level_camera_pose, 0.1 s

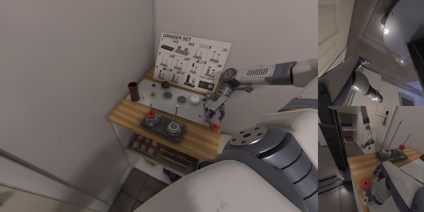R 269 517 374, 14 90 -40, -94 0 -34, 31, tips 16 15 107, 16 78 108, 7 44 74, -10 40 66, -21 39 59. L -213 831 -156, 57 21 -80, 48 -87 12, 96, tips 15 12 123, 21 -106 124, 4 -106 125, -13 -107 122, -28 -104 102. Base. Head -37 47. Camera 1413, 0 73 68, 100 0 0
R567629344514590460406500466031t500500500i500500500m500500500r500500500l500500500 L447708211557521420548413512096t500500500i500500500m500500500r500500500l500500500 B500500500 E500500

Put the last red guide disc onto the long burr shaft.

R568631343514591460406500466031
